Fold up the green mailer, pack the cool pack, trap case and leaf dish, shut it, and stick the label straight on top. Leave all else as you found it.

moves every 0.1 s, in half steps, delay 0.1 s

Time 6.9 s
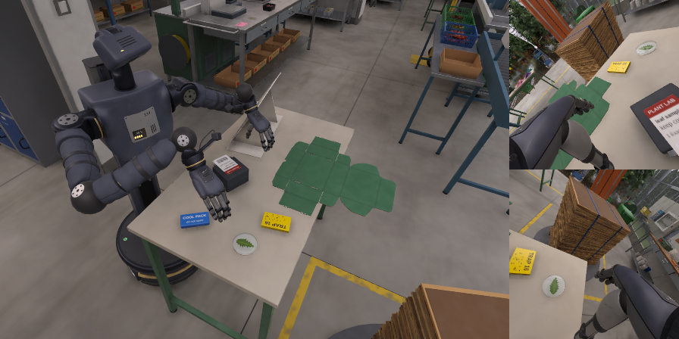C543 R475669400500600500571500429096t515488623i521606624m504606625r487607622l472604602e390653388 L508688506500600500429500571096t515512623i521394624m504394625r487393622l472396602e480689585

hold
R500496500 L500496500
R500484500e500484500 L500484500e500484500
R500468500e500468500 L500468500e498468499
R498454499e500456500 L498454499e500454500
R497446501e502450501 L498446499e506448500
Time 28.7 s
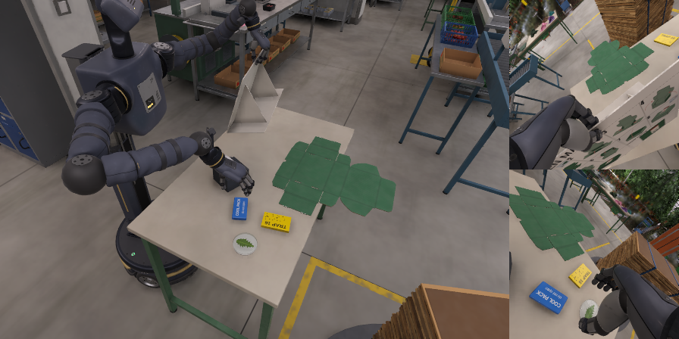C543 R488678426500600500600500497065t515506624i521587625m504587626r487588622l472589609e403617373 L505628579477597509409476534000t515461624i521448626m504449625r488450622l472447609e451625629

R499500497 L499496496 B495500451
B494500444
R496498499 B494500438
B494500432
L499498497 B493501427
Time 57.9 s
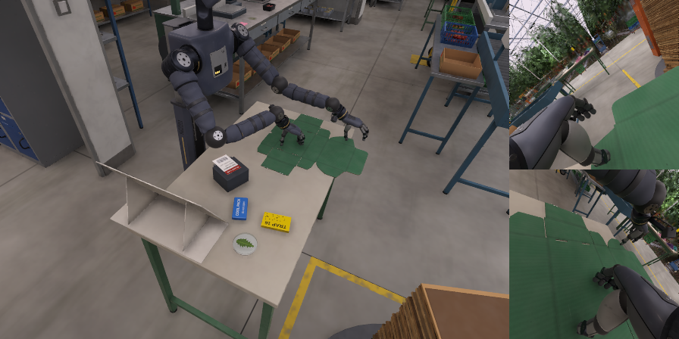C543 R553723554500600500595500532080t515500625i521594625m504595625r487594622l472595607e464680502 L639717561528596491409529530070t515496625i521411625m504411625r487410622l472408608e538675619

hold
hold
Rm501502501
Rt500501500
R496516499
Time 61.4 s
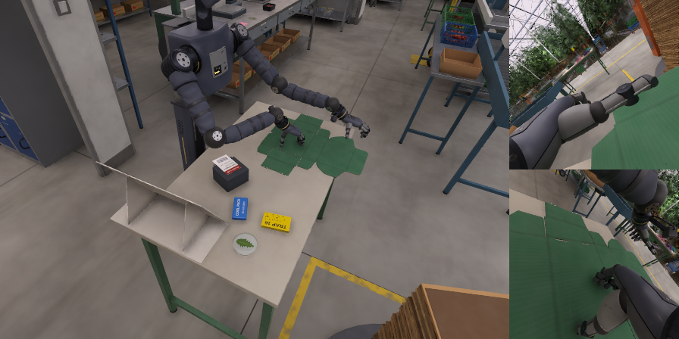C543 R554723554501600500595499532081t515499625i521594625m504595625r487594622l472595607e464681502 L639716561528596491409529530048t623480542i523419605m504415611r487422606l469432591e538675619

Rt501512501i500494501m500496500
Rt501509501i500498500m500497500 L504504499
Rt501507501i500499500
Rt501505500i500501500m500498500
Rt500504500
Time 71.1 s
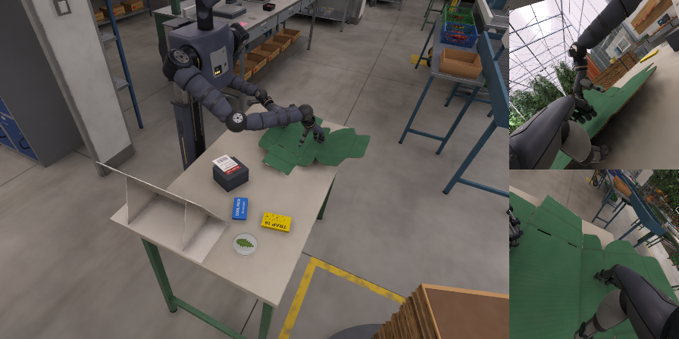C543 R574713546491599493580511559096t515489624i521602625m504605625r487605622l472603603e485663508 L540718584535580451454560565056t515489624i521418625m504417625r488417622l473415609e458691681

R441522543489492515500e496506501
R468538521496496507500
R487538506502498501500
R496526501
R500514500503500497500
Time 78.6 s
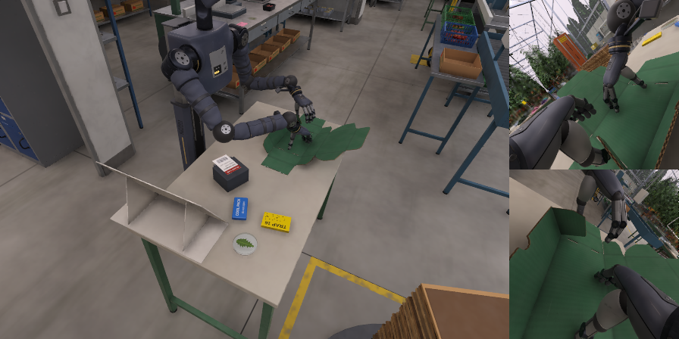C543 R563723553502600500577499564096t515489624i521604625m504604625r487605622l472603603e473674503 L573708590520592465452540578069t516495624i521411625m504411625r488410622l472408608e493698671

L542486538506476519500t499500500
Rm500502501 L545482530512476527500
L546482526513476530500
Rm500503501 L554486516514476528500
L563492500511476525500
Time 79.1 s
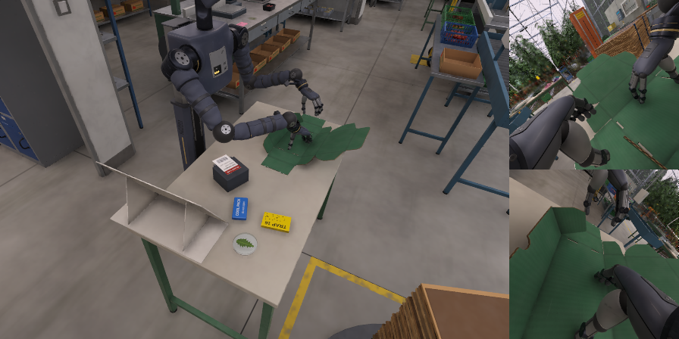C543 R563723553502600500577499564096t515489624i521604625m504604625r487605622l472603603e473674503 L584703601513595472431529566070t515496624i521411625m504411625r488410622l472408608e501696669

Rt500501500 L577500473508478520500
L586508451505478516500
L585512442502480511500e568482417
L575512447501484509500
L543508468503490505500
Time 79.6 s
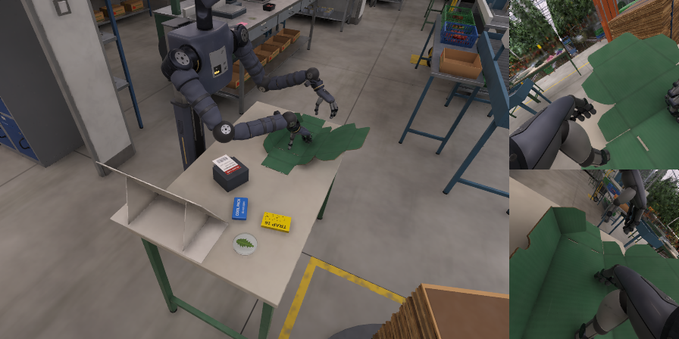C543 R563723553502600500577499564096t515490623i521604625m504604625r487605622l472603603e473674503 L603703594500598480415511551070t515496624i521411625m504411625r488410622l472408608e521692654

L516504491
Rm499503501
hold
hold
Rt500499500
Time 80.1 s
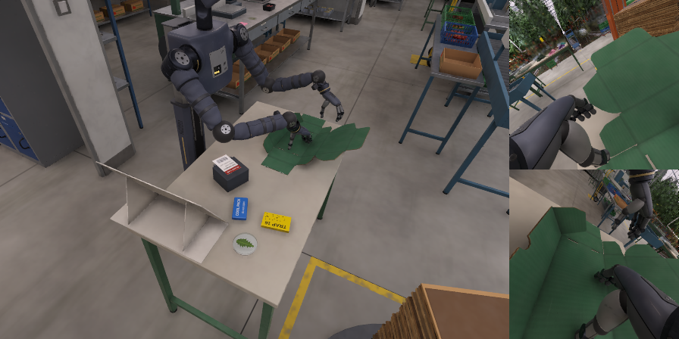C543 R563723553502600500577499564096t515490623i521604625m504604625r487605622l472603603e473674503 L608704590499598481412508548070t515496624i521411625m504411625r488410622l472408608e525690648

Rm500504501 L504504499
hold
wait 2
Rm499504501 L503530499
L503558499
L503574499501500503500
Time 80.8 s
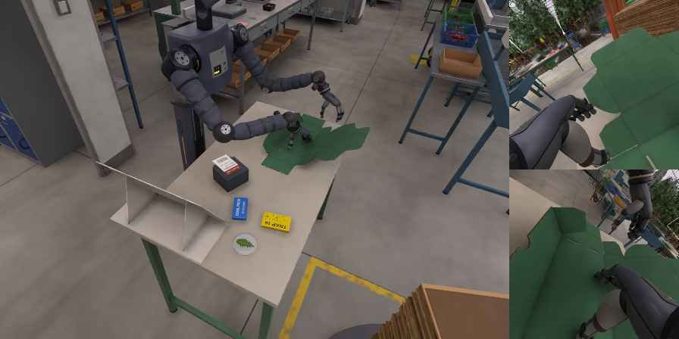C543 R563723553502600500577498564096t515489623i521604625m504604626r487605622l472603603e473674503 L608706590499598481413509548070t515496624i521411625m504411625r488410622l472408608e524690648

L500568500
L487548506
L472526514501500503500
Rm499505500 L462502519503500505500
L456490523504500508500
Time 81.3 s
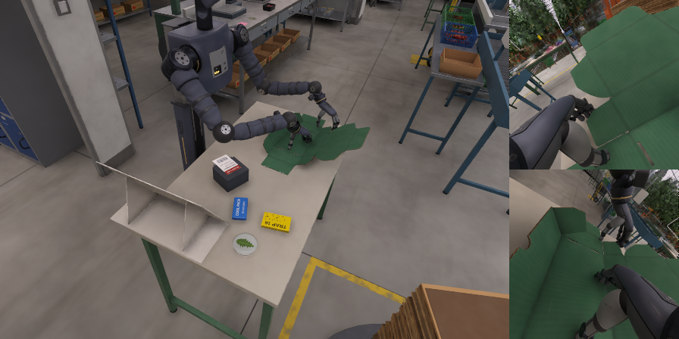C543 R563723553502600500577498564096t515489623i521604625m504604626r487605622l472603603e473674503 L605720591498598482412507548070t515496624i521410625m504411625r488410622l472408608e518694650

L447486524505500510500
L440484520505502510500i500507501
L441480505i500506501
L447482488i500505501
L458486467
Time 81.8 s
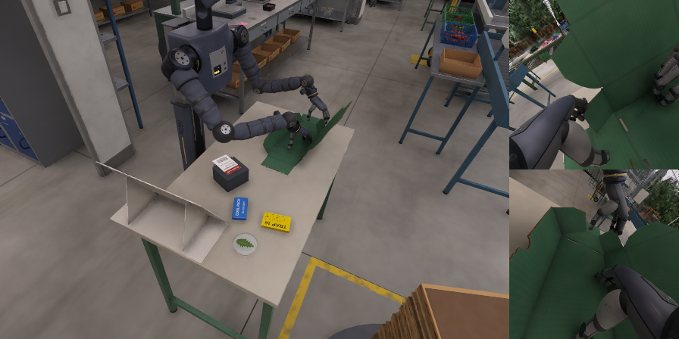C543 R563723553502600500577498564096t515489623i521604625m504604625r487605622l472603603e473674503 L591715596492599485412501548070t515496624i521410625m504411625r488410622l472408608e512696656

Rm500505500 L471490448
L491498438i501501500
L507508435
L512520441i501500500
L508526452i501499500
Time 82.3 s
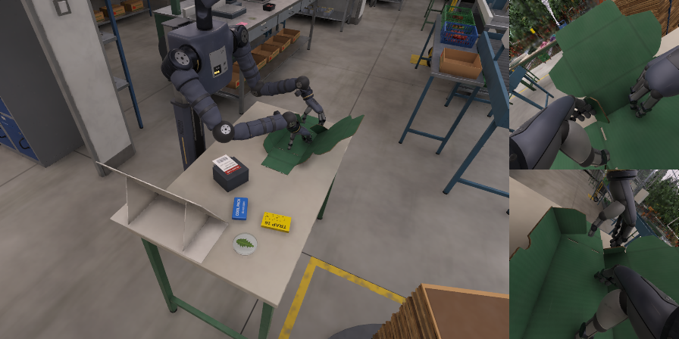C543 R563723553502600500577499564096t515489623i521604625m504605625r487605622l472603603e473674503 L584713583492599485412500548069t515496624i521413626m504411625r488410622l472408608e511697649

Rt500501500 L505520474
L503506497i501498500
L497482527
L493462552i500497500
L499460565498512493500
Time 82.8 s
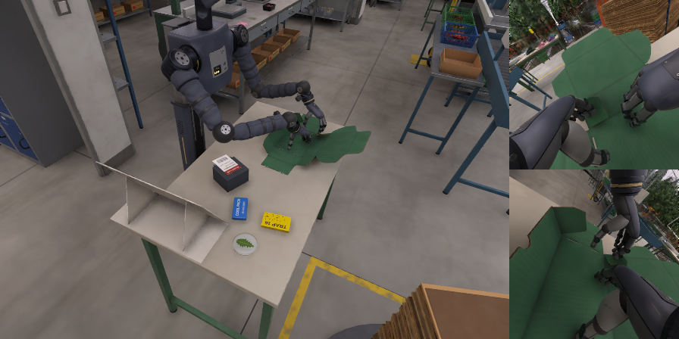C543 R563723553502600500577499564096t515490623i521604625m504605625r487605622l472603603e473674503 L584714579492599485412500548069t515496624i522412626m504411625r488410622l472408608e511698646

L507470568497526484500e493492565
L517480563495536477500
L521484556494542475500
L524486555493546472500i500501500
L521490556492546474500
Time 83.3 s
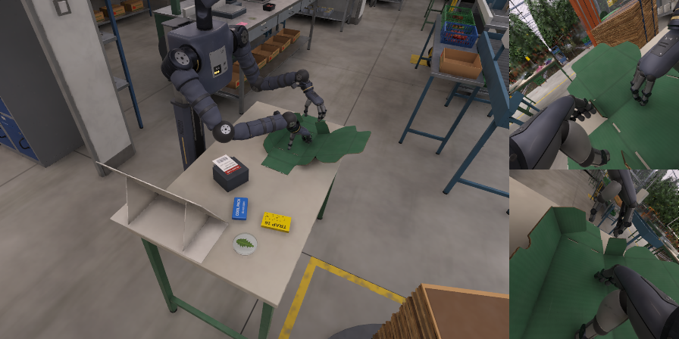C543 R563723553502600500577499564096t515490623i521604625m504605625r487605622l472603603e473674503 L586706595503598482428515568070t515496624i521410626m504411625r488410622l472408608e510695664

Rm499504501 L514498558486546478500
L506504557482548483500e494480549
L499512559478550490500e498484531
L495516558477550494500e506486519
Rm499504500 L493518557476550496500e516486508
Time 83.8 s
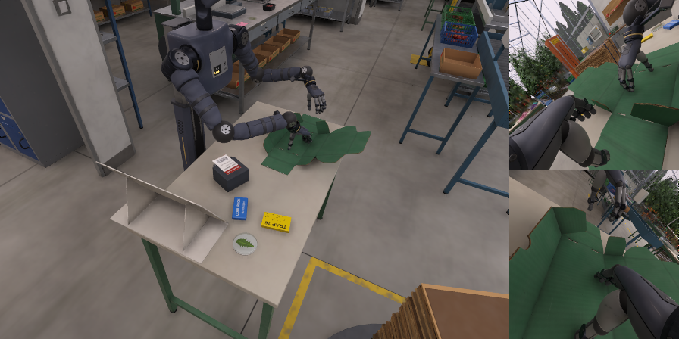C543 R563723553502600500577499564096t515490623i521604625m504605625r487605622l472603603e473674503 L589705610510593465467536587070t515496624i521411626m504411625r488410622l472408608e509689679

L493518557476550496500
L494518555477550494500
L493518551479546495500
L495512532486530497500
L501506511
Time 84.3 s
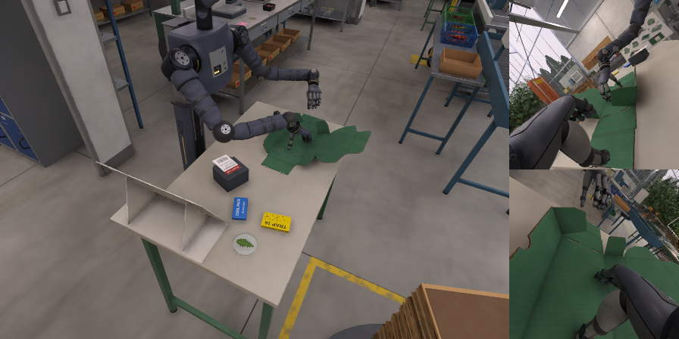C543 R563723553502600500577499564096t515490623i521604625m504604625r487605622l472603603e473674503 L586709624494583445508556583070t515496624i521411626m504411625r488410622l472408608e517684679

hold
hold
R511490493495502509500m500504501 L505510504t500495500i500503500m500504500r500504500l500506501
R524460485494506511500 L507518511t500494500i500510500m500505500r500510500l500507501
R556444472494512511500m500500501 L506522515t500494500m500505500r500504500l500506500
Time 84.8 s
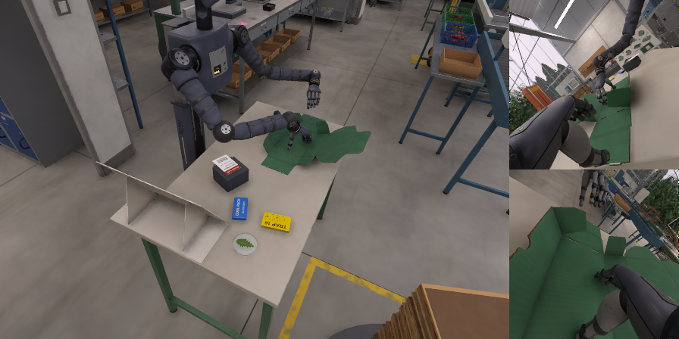C543 R563723553500600499577501563096t515490623i521604625m504607625r487605622l472603603e474673503 L585709626492582443513557581068t515495624i521412626m504412625r488411622l472410609e519683678

R570452462493514508500m500497500 L501520515t500495500i500504500m500505500r500505500l500504500
R560478467494512506500m500496499 L499520510t500495500i500502500m500505500
R537504479497508503500 L499522504t500491499i499505499m500503499
R516526489 L499524497t500498500i500501500m500502500
R506534496 L497522495i500499500
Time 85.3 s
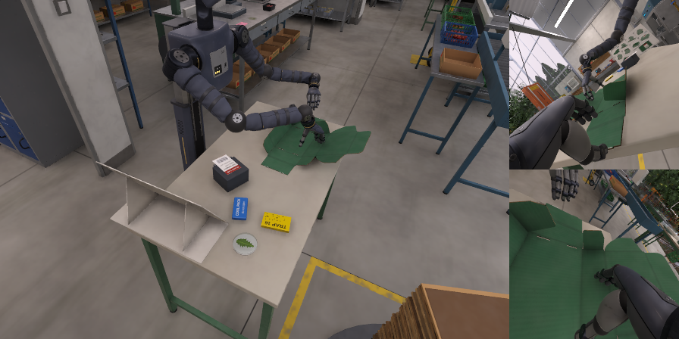C543 R576715545493600496583509555096t515490623i521604625m504604625r487605622l472603603e486664509 L586715629492582443512557581049t515485624i521422626m504420625r488419622l472418609e520683678

R500524500 L492514485
L486506474
L481502468
R496496501 L483500469
R486476510497498503500 L490498480
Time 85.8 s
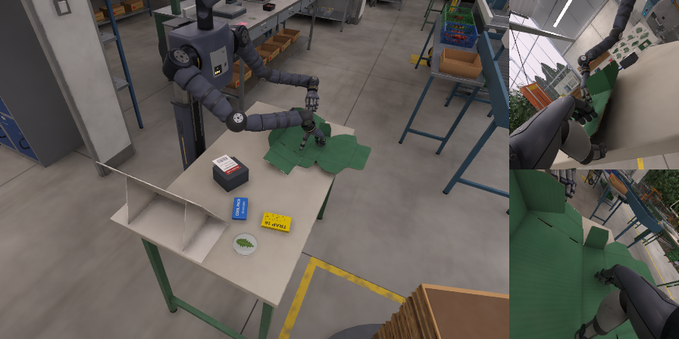C543 R577719545493600495583508555096t515490623i521604625m504604625r487605622l472603603e486665511 L584719624491582443513557581050t515485624i521421626m504420625r488420622l472418609e517686676

R471456522495496509500
R450464540489492515500
R435492550485490518500e502496494
R449520538491492514500
R476536515498496506500
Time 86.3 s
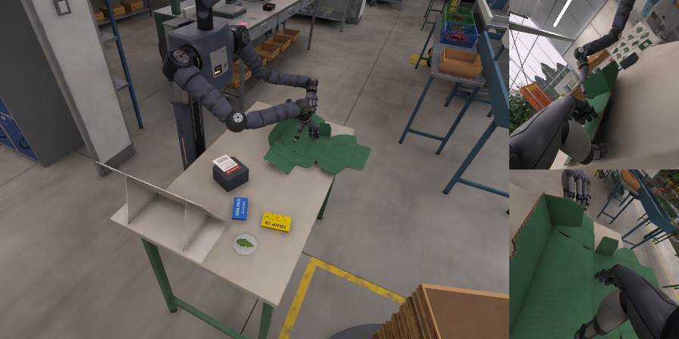C543 R567713552484598488579520558096t515490623i521604625m504604625r487605622l472603603e485663508 L582718622491582443513557581050t515485624i521421626m504420625r488420622l472418609e516687676

R493534502502498501500
R496522499503500497500
R499514497504500495500 L498500499
R499512497504500495500
R497518497507500492500
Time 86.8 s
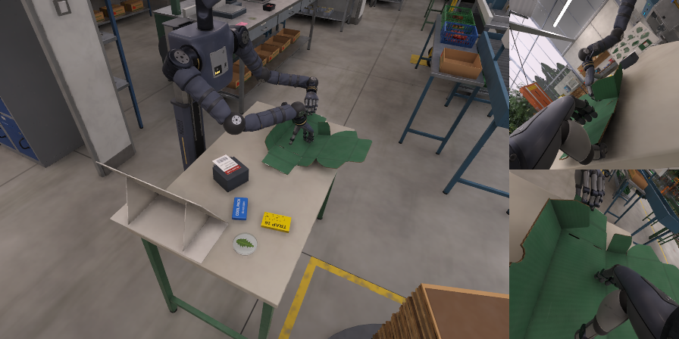C543 R564719554484598488578520560096t515490623i521604625m504604625r487605622l472603603e483667508 L582718622491582443513557581050t515486624i521421626m504420625r488420622l472418609e516687676

R495524496511500487500m500501501
R496528494514500484500
R494532494511500485500 L501496498
R495530496506500494500m500504501 L499480496497500501500
L499460491
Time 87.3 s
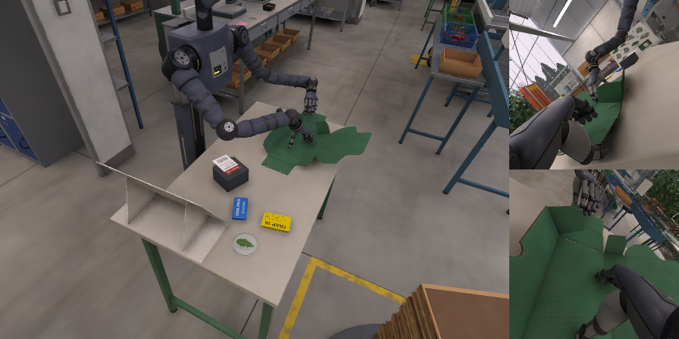C543 R564723554499600498579502561096t515490623i521604625m504602625r487605622l472603603e475673504 L582718622492582443513557581050t515486624i521421626m504420625r488420622l472418609e516687676

Rm499504501 L493444483502500501500
Rm499505501 L488434473506500500500t500499501
R498520499m499506501 L482428460511500498500
Rm499507501 L476428445515500499500
L470436433517500499500
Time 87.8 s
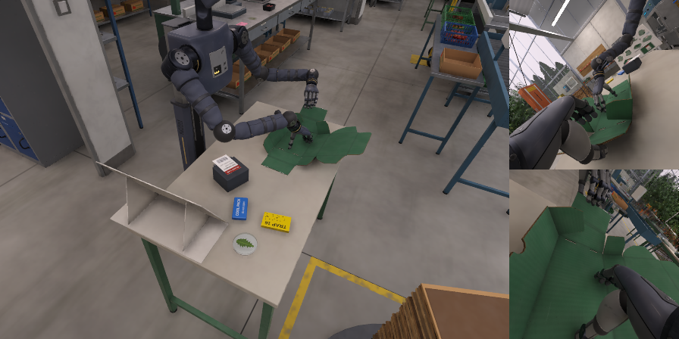C543 R563723554501600500579499561096t515490623i521604625m504602625r487605622l472603603e474674504 L579703616492584446513554583051t515487625i521421626m504420625r488420622l472418609e514686679

Rm499508501 L466446425517500499500t501498500
L462458418513500498500t501497499
Rm500509500 L461472415511500498500
L461486417511500499500
Rm500510500 L463496422511500499500
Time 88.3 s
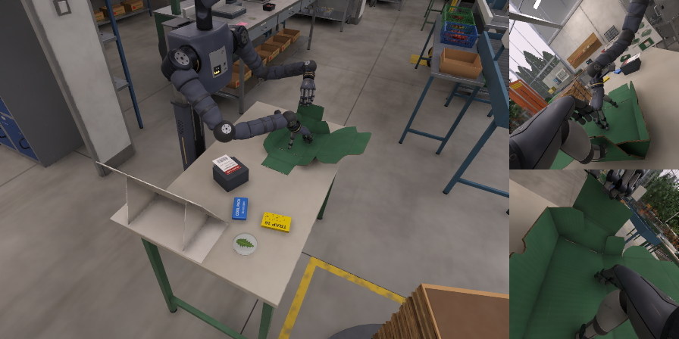C543 R563723554501600500579499561096t515490623i521604625m504602626r487605622l472603603e474674504 L568689596494591459514541590051t515486624i521421626m504420625r488420622l472418609e518686676

R500522500 L468498432509500499500t501498500
Rm499510500 L475492443506500500500
Rm499511500 L487468464
R500522500 L497448484
Rm499511499 L503462497
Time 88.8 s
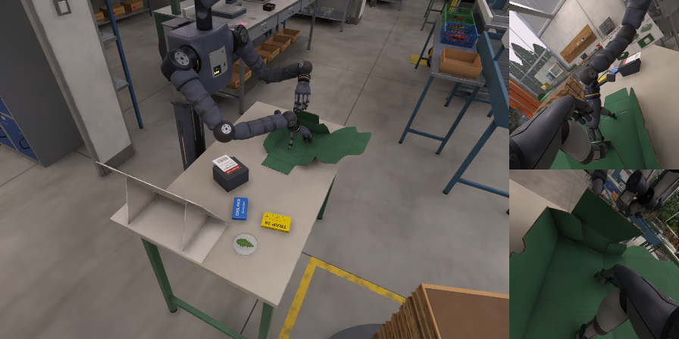C543 R563723554501600500579499561096t515490623i521604625m504603626r487605622l472603603e474674504 L560685580495594467514534593050t515486624i521421626m504420625r488420622l472418609e523686669

L506488502
Rt500499500m500502500 Lt500501500
Rm500500501 L504502501
Rm500499501
Rm500497501
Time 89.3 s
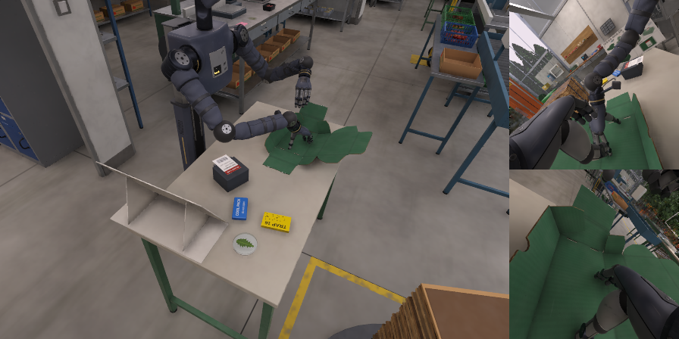C543 R564723554501600500579499561096t515490624i521604625m504611624r487605622l472603603e474674504 L559680580495594466514534593049t515485624i521421626m504420625r488420622l472418609e525685669

Rt501500500m500496501
Rm500495502
Rt501500500m500494502 L508506501504492499500t500509500i500492500m500492500r500492500l500492500
Rm500493502 L516516503513482500500t500511500i500489500m500489500r500489500l501492499
Rm500492502 L521524507519474500500
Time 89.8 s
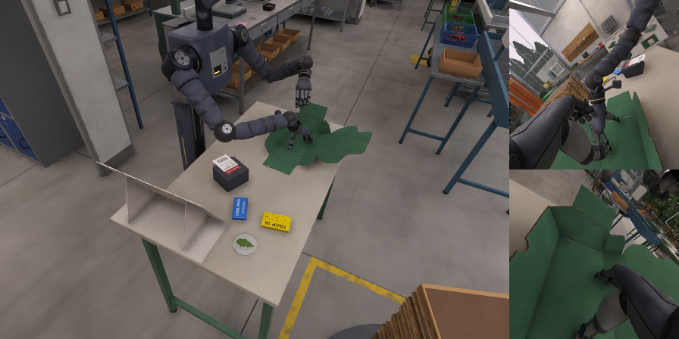C543 R564723554501600500579499561096t515489623i521604625m504610624r487605622l472603603e474674504 L560681580496595468511532594058t515490624i521416626m504416626r488415622l472412610e525684669

Rm501491502 L523526508519470500500l500497499
Rt501501500m501491503 L521528507521470501500t500502500
Rm501490503 L520534505521470501500
Rt501502500m501489503 L516550501520472503500
Rm501488503 L511574498520476503500
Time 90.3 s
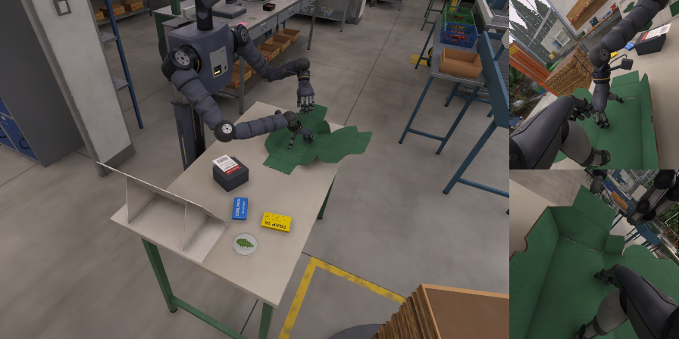C543 R564723554501600500579499561096t515489623i521604625m504609624r487605622l472603603e474674504 L566689583502599486484514598072t515497624i521410626m504410625r488409622l472408608e526683670

Rm501487503 L508588494518482502500
Rt500501500m501487503 L505590491516486503500
R491500490t500502500m501486502 L503582491509492503500
R484466478496502507500t500504500m501485502 L499574491504496501500e474520489
R477434467499512502500t499500501 L499564491e473518491
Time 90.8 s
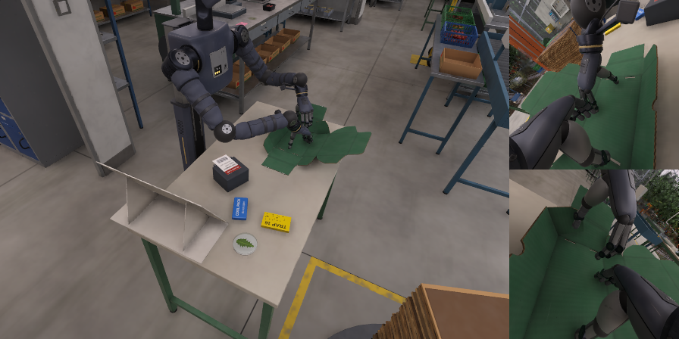C543 R563722553500600499579501561096t516492623i521604625m504600626r487605622l472603603e474674504 L567711582499600500471500596072t515497624i521410626m504410625r488409622l472408608e521687668

R470416464504528493500t499498500m500503499 L498556493501500498500
R462420462506540489500t500497500m499509499 L497548497
R460426461506544487500m499509499 L497542497
R451440469506544487500t500499500 L499528497
R434464482506542487500 L499522502
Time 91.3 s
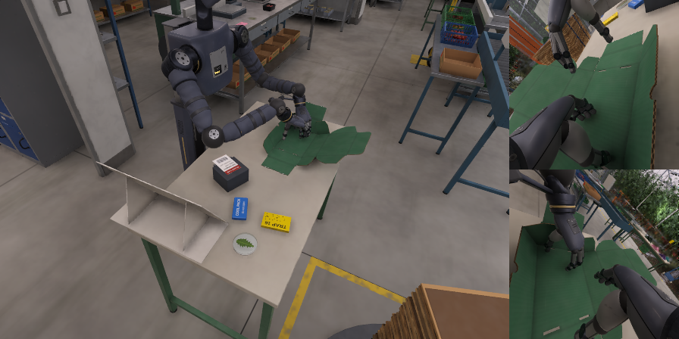C543 R554702543509600502594491534096t515489623i521604625m504603626r487605622l472603603e463673492 L567723580501600499471501596072t515498624i521410626m504411625r488409622l472408608e516691667

R422492499503534491500
R413516515502526494500 Lm500497501
R409532524501520498500 Lt500498501
R413536526501516498500 Lm499496501
R437528517501512498500 Li500499500
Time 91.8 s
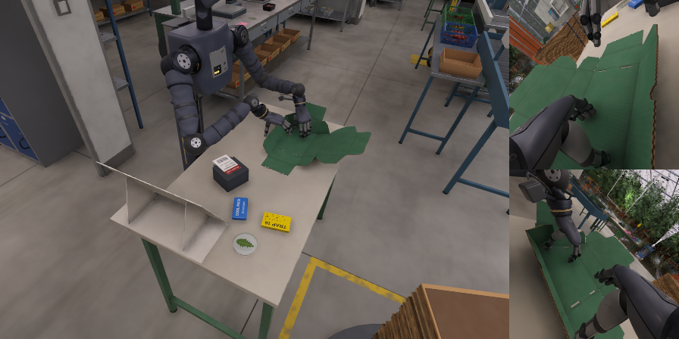C543 R531702545517598501598483508096t515489624i521604625m504604626r487605622l472603603e444682491 L567723580501600499471501596072t515498624i521410626m504412625r488409622l472408608e516691666

R471514509 Lt500497500
Li500498500m500495501
hold
R504502499499500502500 Lt500497500
Lm499495501
